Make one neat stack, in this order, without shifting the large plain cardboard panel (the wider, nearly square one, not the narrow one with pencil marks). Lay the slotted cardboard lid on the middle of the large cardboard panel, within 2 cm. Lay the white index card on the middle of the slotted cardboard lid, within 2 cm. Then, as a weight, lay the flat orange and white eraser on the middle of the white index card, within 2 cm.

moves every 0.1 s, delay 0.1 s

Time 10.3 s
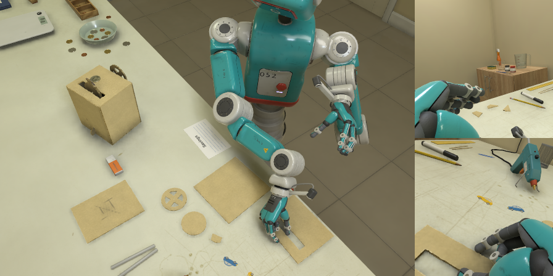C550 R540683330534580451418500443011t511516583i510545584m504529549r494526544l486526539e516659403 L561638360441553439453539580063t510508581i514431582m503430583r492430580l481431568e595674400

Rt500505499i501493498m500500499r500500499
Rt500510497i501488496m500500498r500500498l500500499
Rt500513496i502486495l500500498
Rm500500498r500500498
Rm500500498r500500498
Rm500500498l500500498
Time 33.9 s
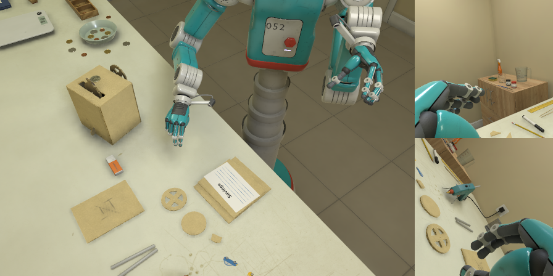C550 R481664382486588454483452414014t510519582i516543583m504543583r494526544l486525539e484650468 L560603360441553439453539580063t510508581i514431582m503430583r492430580l481431568e580643407

R471498498512515502500
R471500497512516502500
R472501497512516502500
R472503497511515502500
R471505498511515502500
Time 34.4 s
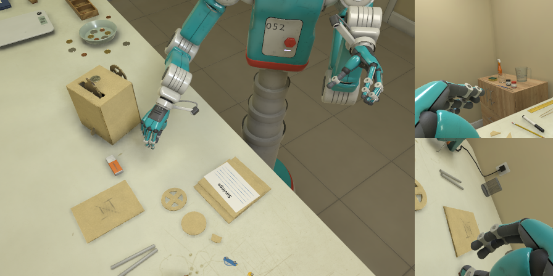C550 R465664381474594479460470413014t510519582i516543583m504543583r494526544l486525539e482649457 L560603360441553439453539580063t510508581i514431582m503430583r492430580l481431568e580643407

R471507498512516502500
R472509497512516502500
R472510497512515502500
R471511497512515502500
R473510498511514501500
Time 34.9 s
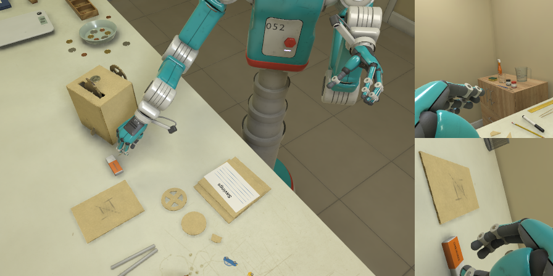C550 R449669379469595508438486423014t510519582i516543583m504543583r494526544l486525539e481646445 L560603360441553439453539580063t510508581i514431582m503430583r492430580l481431568e580643407

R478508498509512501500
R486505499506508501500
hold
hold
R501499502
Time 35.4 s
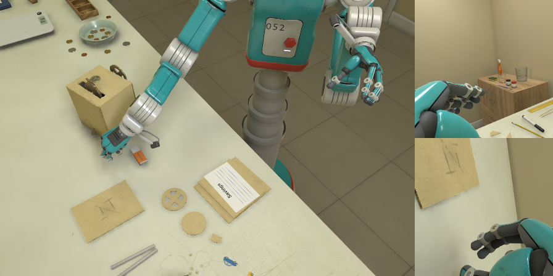C550 R441673379470593523427494432014t510519582i516543583m504543583r494526544l486525539e481641435 L560603360441553439453539580063t510508581i514431582m503430583r492430580l481431568e580643407

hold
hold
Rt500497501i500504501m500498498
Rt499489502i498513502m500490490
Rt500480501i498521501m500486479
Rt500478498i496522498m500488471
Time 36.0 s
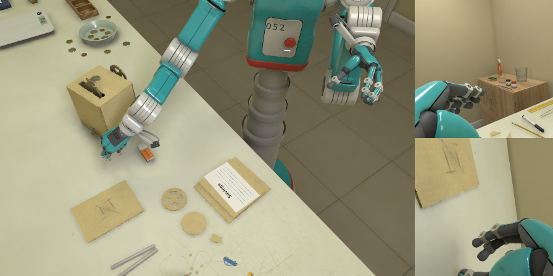C550 R441673379470593523427493432021t509513584i515551584m504537577r494526544l486525539e481641435 L560603360441553439453539580063t510508581i514431582m503430583r492430580l481431568e580643407

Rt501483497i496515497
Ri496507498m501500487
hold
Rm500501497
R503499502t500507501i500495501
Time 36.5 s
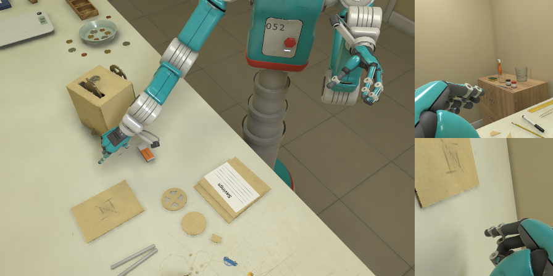C550 R441673379470593523427493432047t510493581i510569582m504529550r494526544l486525539e481641435 L560603360441553439453539580063t510508581i514431582m503430583r492430580l481431568e580643407

R510500505t500515501i500486501
R519502510t500509501
R528503514t500505500i500496500
R533505516500501501500t500503500i500497500
R533507516e508512515
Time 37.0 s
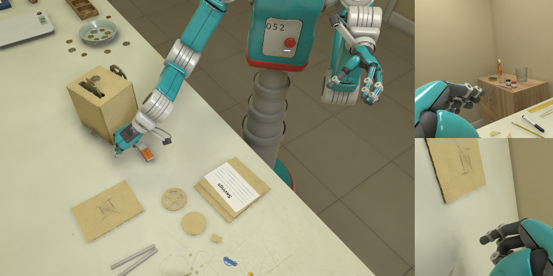C550 R449674383470593523427493432030t510503582i510557583m504529549r494526544l486525539e483645439 L560603360441553439453539580063t510508581i514431582m503430583r492430580l481431568e580643407

R528510514t499500500i500499500
R517513509t500505500i500495500m500500499r500500499l500500499
R508514504t500499500i500501500m500499500r499500500l501500500
R503513502t500506500i500495500r500500499l500500499
R501510501t500499500i500501500m500500501r500500501l500500501
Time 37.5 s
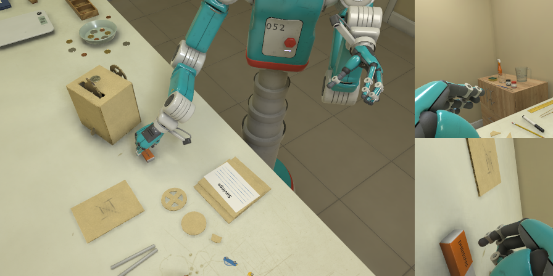C550 R459680387470592523426493433025t510507582i510554583m504529548r493526543l486526539e486650445 L560603360441553439453539580063t510508581i514431582m503430583r492430580l481431568e580643407

R500505501
Rt500498500
hold
R501499501
Rl500500499
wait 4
Rt500505500i500496500
hold
Ri500496500
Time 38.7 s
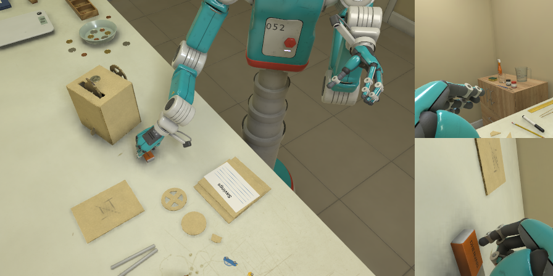C550 R459682387470592523426493433024t510507582i510554583m504529549r494526544l486525539e487650446 L560603360441553439453539580063t510508581i514431582m503430583r492430580l481431568e580643407

Rt500504500i500494500
Rt500505500i500494500
Ri500494500
Rt500505500i500493500
Rt500505500i500493500
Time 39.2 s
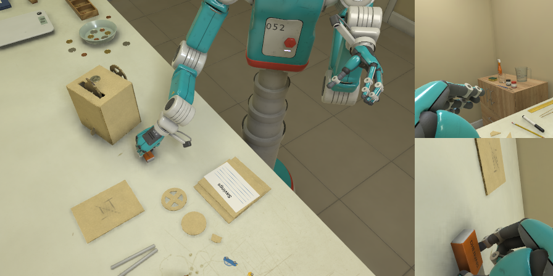C550 R459682387470592523426493433013t510514582i510546583m504529549r494526544l486525539e487650446 L560603360441553439453539580063t510508581i514431582m503430583r492430580l481431568e580643407

Rt500503499i500495499
Rt501509498i502491497m500500499r500500499
R501499501t501515495i502486494m500500498r500500498l501500498
Rt501517495i502486494
Rt501517495i502485495m500500498r500500498
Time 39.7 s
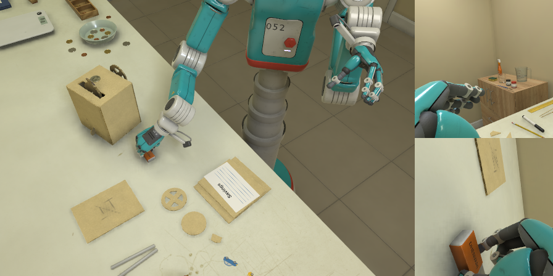C550 R459682387470592523426493433011t510515582i510543583m504529548r494526543l486525539e487650446 L560603360441553439453539580063t510508581i514431582m503430583r492430580l481431568e580643407

Rm500500498r500500498l501500498
Rt502516495m500500498
Rm500500498r500500498
hold
R501497501
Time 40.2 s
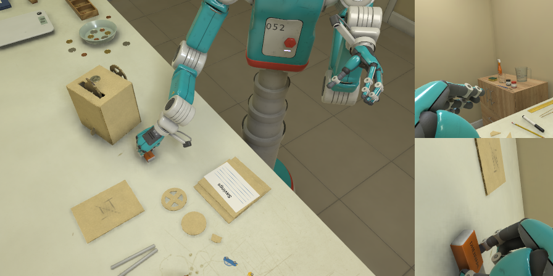C550 R459682387470592523426493433010t510516582i510543583m504529545r494526540l487526536e487650446 L560603360441553439453539580063t510508581i514431582m503430583r492430580l481431568e580643407

R501491501i503484494m500500498r500500498l500500499
R503483500
R510476497
R520472492m500500498l500501499
R532476486
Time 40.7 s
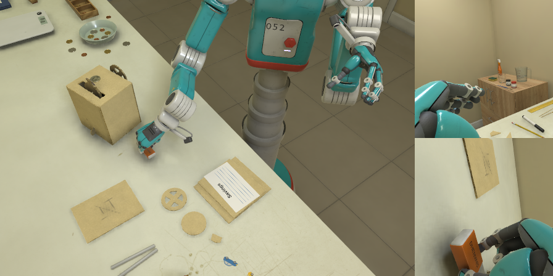C550 R460677387470592523426493433010t510516582i511543583m504529543r494526538l486526535e487650445 L560603360441553439453539580063t510508581i514431582m503430583r492430580l481431568e580643407

R542481481500499500500
R547484479
R548486479
R548490479500499500500
R547494479
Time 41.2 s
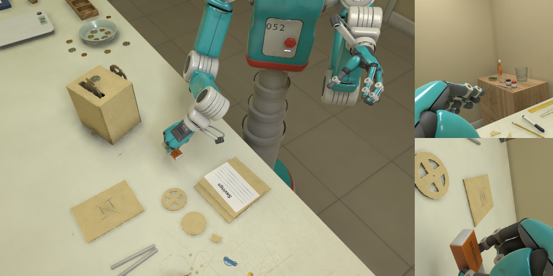C550 R481667377469592523427493432010t510516582i511543583m504529542r494526538l486526534e496649433 L561603360441553439453539580063t510508581i514431582m503430583r492430580l481431568e580643407

R545500480
R544506480e527486478
R542512481500499499500e523482479
R539516483e521479479
R532519487e520479481
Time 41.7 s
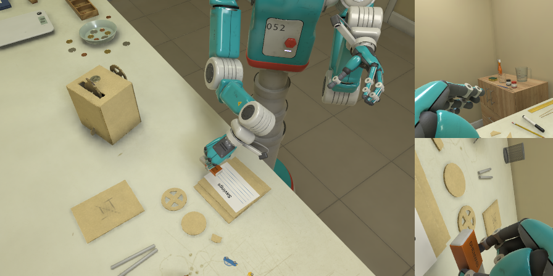C550 R504668366469592523428493431010t510516582i511543583m504529542r494526538l486526534e511643421 L561603360441553439453539580063t510508581i514431582m503430583r492430580l481431568e580643407

R524520490e520478484
R513518495e515483489
R504515500e509489493
R499513503e505493496
R499509503e505494497
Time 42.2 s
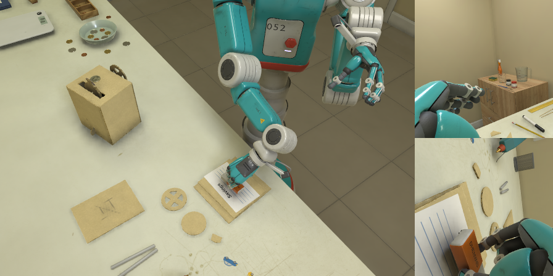C550 R515678360469592523428493431010t510516582i511543583m504529542r494526538l486526534e519635414 L561603360441553439453539580063t510508581i514431582m503430583r492430580l481431568e580643407

R499504503e504495498
hold
R499499503
hold
hold
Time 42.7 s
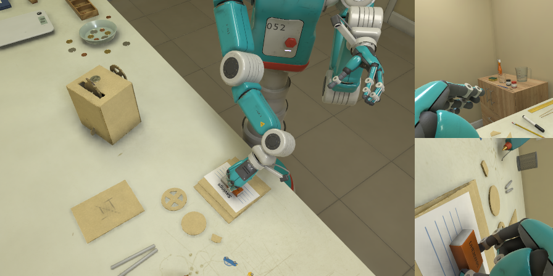C550 R515681361470592523428494431010t510516582i511543583m504529542r494526538l486526534e520633414 L561603360441553439453539580063t510508581i514431582m503430583r492430580l481431568e580643407

Rt501508499i500492498
Rt500501500i500499500
Rt500498500i500502500
Rt500496500i501504500
Rt501490499i501511499m500500502r500500501l500500501
Rt500489499i500512499m500500504l500500502
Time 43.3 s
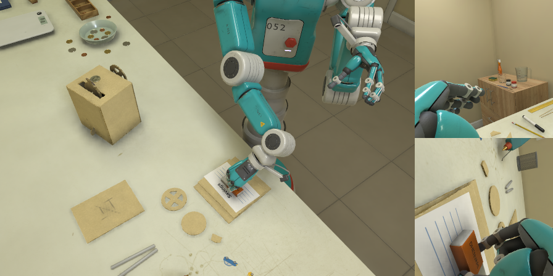C550 R515681361470592523428494431014t510514582i511545583m504529542r494526538l486526534e520633414 L561603360441553439453539580063t510508581i514431582m503430583r492430580l481431568e580643407

Rt500494500i499509500r500500503l500499503
Ri499503500m500500504
Rm500500504
Rt500501500r500500501l500500501
R499494503r500500501l500500501
